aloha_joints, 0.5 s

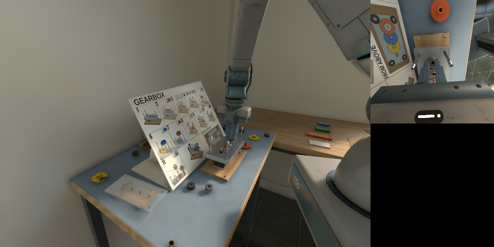R joints 21 33 -33 126 36 30 29, 326 -297 938, 0 0 -100, -94 34 0, 12. Torso joints 597. Base. Camera 345 320 1231, 24 -90 -37, -97 -25 -1
[0.358, 0.575, -0.571, 2.203, 0.630, 0.526, 0.507, 0.11, 0.597, 0.000, 0.000, 0.000]

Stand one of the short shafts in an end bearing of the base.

[0.146, 0.481, -0.720, 2.058, 0.461, 0.764, 0.771, 0.11, 0.598, 0.000, 0.000, 0.000]
